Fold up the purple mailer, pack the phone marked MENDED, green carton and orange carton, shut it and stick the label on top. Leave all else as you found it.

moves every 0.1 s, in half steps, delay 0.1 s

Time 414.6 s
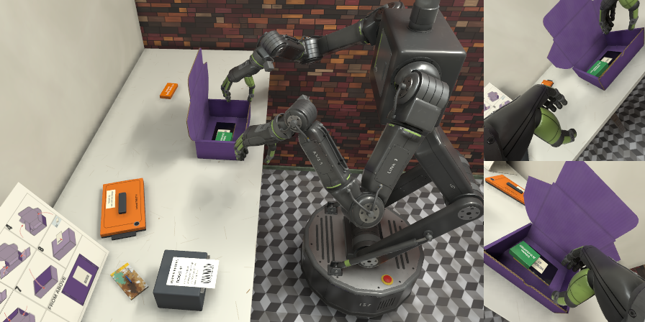C543 R496694548495600500400495498057t515511625i521582626m504582625r488583622l472585609e564681603 L506690461492600504591509459052t515487624i521420625m504420625r487420622l473417609e574698419

R563492608499486502500
R563492608499488502500e588486603
R562490607500488503500
R562490607500488503500
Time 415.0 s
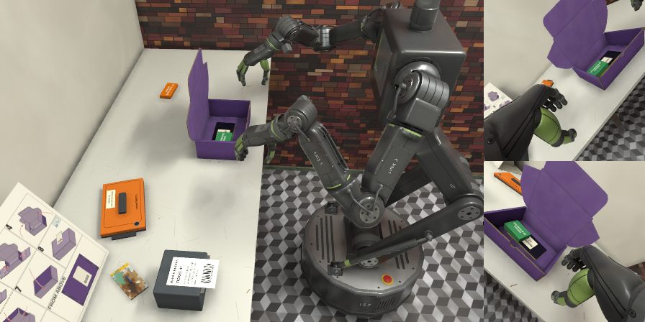C543 R508692568493600499401493489057t515511625i521582626m504582625r488583622l472585609e578680620 L506690461492600504591509459052t515487624i521420625m504420625r487420622l473417609e574698419

R560490603500488503500
R550490584502490501500
R536492559502494501500
R521496531500496500500
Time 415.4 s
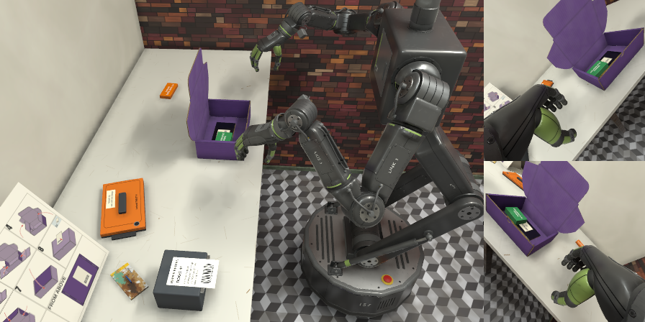C543 R520690588491600498402491481057t515511625i521582626m504582625r488583622l472585609e601672638 L507690461492600503591509459052t515487624i521420625m504420625r487420622l473417609e574698419

hold
R500498500
hold
hold
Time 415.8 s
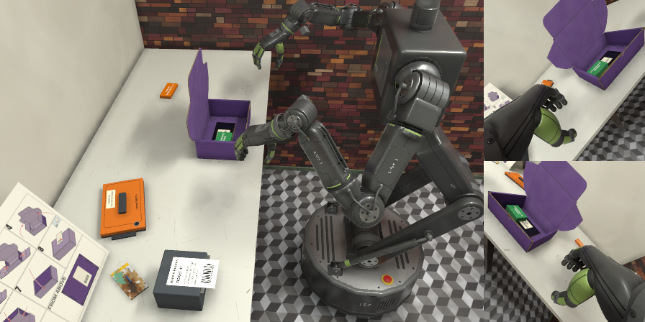C543 R521690591491600498402491480057t515511625i521582626m504582625r488583622l472585609e607668640 L506690461492600503591509459052t515487624i521420625m504420625r487420622l473417609e573698419

hold
hold
R503500497
hold
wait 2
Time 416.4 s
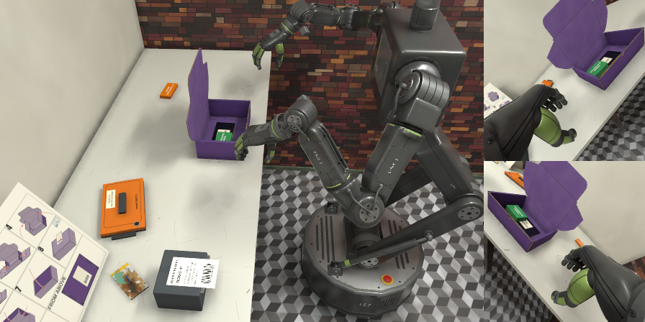C543 R521690590491600498402491480057t515511625i521582626m504582625r488583622l472585609e606668640 L506690461492600503591509459052t515487624i521420625m504420625r487420622l473417609e573698419

Re500508497
Re496528486
Re494548476
Re490554471
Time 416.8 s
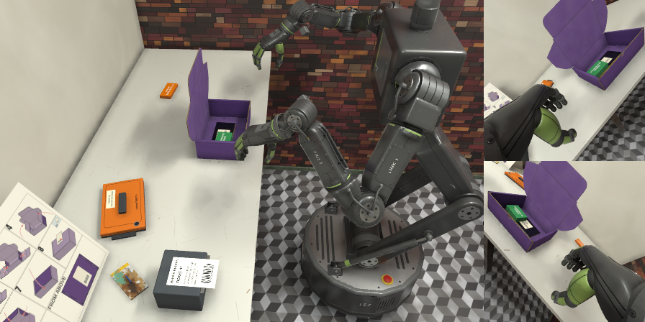C543 R521690590491600498402491480057t515511625i521582626m504582625r488583622l472585609e606671639 L506690461492600503591509459052t515487624i521420625m504420625r487420622l473417609e574698419

Re489556467
Re489546470
R502496501
hold
